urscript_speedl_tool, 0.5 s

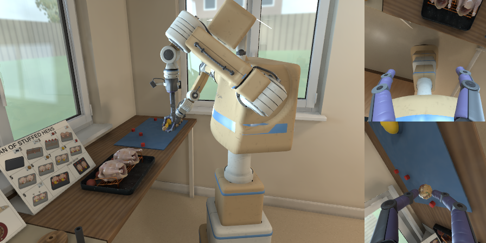R -127 553 1537, -61 73 31, 43 64 -63, 26, tips 0 -21 146, 0 21 146. L -45 285 963, 0 100 0, -6 0 100, 126, tips 0 75 146, 0 -74 147. Base. Camera 659, -1 32 95, 100 3 0

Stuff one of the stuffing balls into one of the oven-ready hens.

speedl(in_tool([-0.125, 0.070, -0.022, -0.08, -0.24, 1.16]), a=5) # right
rq_move(232) # right
set_thumb([0.000, 0.000, 0.000]) # right
set_index([0.000, 0.000, 0.000]) # right
speedl(in_tool([0.000, 0.000, 0.000, 0.00, 0.00, 0.00]), a=5) # left
rq_move(0) # left
set_thumb([0.000, 0.000, 0.000]) # left
set_index([0.000, 0.000, 0.000]) # left
set_base([0.000, 0.000, 0.000])
